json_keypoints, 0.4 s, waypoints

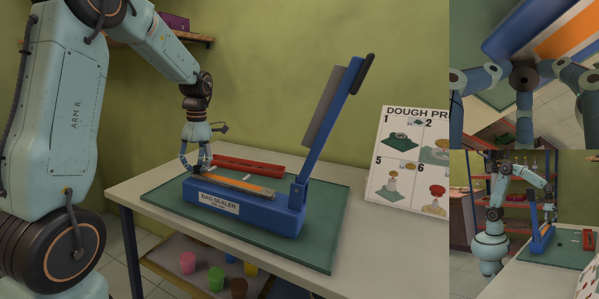R 408 -105 124, 0 0 -100, -100 2 0, 27, tips 0 -22 146, 19 12 146, -18 11 146. Base. Camera -266 -315 423, 93 17 -33, 19 -98 1
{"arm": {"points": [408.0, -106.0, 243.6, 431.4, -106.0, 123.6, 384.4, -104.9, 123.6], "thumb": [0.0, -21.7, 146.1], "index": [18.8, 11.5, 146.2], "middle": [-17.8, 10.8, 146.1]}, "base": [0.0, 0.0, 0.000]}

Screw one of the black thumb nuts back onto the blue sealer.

{"arm": {"points": [407.8, -106.2, 244.8, 435.8, -106.3, 124.8, 379.7, -105.0, 124.9], "thumb": [0.0, -25.7, 146.1], "index": [22.9, 13.2, 146.3], "middle": [-23.1, 13.3, 146.2]}, "base": [-0.4, 0.8, 0.000]}
